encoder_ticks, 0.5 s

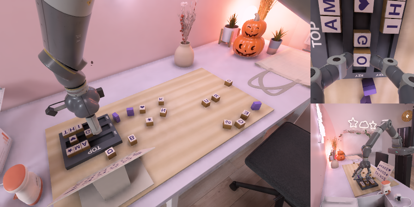R joints -21 54 -9 82 -5 44 6, 711 161 64, 12 -2 -99, 99 -12 13, 24, tips 0 -26 176, 30 107 169, 0 22 178, -30 108 169. Torso joints 765. Base. Camera 244 214 510, 61 -44 -66, -62 -78 -5
1810,2658,1948,2983,1994,2552,2119,24,0,-26,176,30,107,169,0,22,178,-30,108,169,765,0,0,2048

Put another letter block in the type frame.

1819,2673,1955,2964,1993,2574,2106,9,0,-22,175,30,107,169,0,16,177,-30,108,170,765,0,0,2048
